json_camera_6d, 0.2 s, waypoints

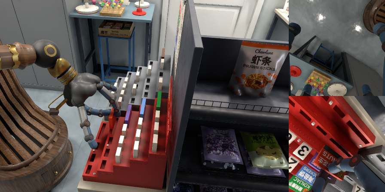R -127 68 790, 57 68 46, 10 -62 78, 195, tips 0 -142 158, -11 0 160, 0 140 160, -31 0 185. L -202 -710 1302, -4 78 62, -29 59 -75, 195, tips 0 110 179, 110 0 179, 0 -110 179, -110 0 179. Camera 665, 4 -78 -62
{"right": {"position": [-0.127, 0.068, 0.790], "rotation": [-0.813, 0.398, 0.425, 0.105, -0.618, 0.779], "gripper": 0.195, "thumb": [0.000, -0.142, 0.158], "index": [-0.011, 0.000, 0.160], "middle": [0.000, 0.140, 0.160], "ring": [-0.031, 0.000, 0.185]}, "left": {"position": [-0.202, -0.710, 1.302], "rotation": [0.955, 0.211, -0.208, -0.294, 0.587, -0.755], "gripper": 0.195, "thumb": [0.000, 0.110, 0.179], "index": [0.110, 0.000, 0.179], "middle": [0.000, -0.110, 0.179], "ring": [-0.110, 0.000, 0.179]}}

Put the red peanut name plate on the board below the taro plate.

{"right": {"position": [-0.124, 0.081, 0.800], "rotation": [-0.813, 0.398, 0.426, 0.108, -0.616, 0.781], "gripper": 0.195, "thumb": [0.000, -0.142, 0.158], "index": [-0.013, 0.000, 0.159], "middle": [0.000, 0.140, 0.161], "ring": [-0.027, 0.000, 0.183]}, "left": {"position": [-0.202, -0.710, 1.302], "rotation": [0.955, 0.210, -0.209, -0.294, 0.586, -0.755], "gripper": 0.195, "thumb": [0.000, 0.110, 0.179], "index": [0.110, 0.000, 0.179], "middle": [0.000, -0.110, 0.179], "ring": [-0.110, 0.000, 0.179]}}
